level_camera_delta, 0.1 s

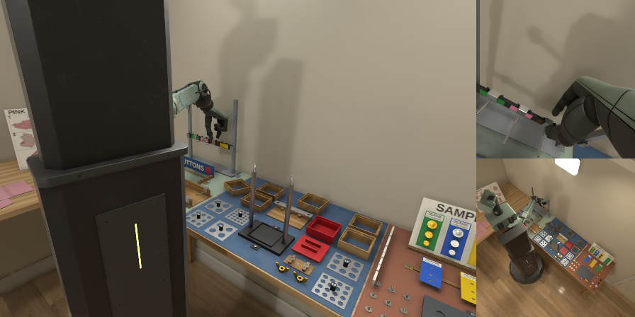R -99 374 1257, -1 100 -1, 70 1 72, 10, tips 19 35 148, 21 77 150, 8 52 85, -13 49 78. Base. Camera 552, 2 36 93, 100 -4 0

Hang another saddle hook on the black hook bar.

R500484485499501498499t500501500i500500500m500500503r500500500 B500500500
